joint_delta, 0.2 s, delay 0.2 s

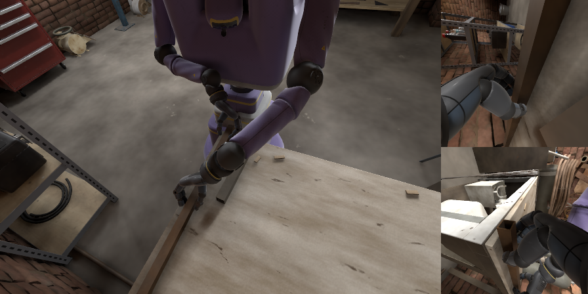R joints 22 11 -69 101 -10 -45 -26, 381 81 22, 73 1 -69, -2 100 0, 31, tips 17 15 106, 26 61 107, 7 61 107. L joints 50 10 -48 50 67 -31 -95, 663 84 21, 68 3 -73, -3 100 1, 29, tips 17 -17 106, 26 -61 107, 7 -61 107. Torso joints 320. Camera 810 308 587, -52 -32 -80, -41 91 -9

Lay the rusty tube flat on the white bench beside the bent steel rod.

R500500500500500499500494t500506500i500499500m500499500 L500500500500500500501477t499493500i500508500m500508500
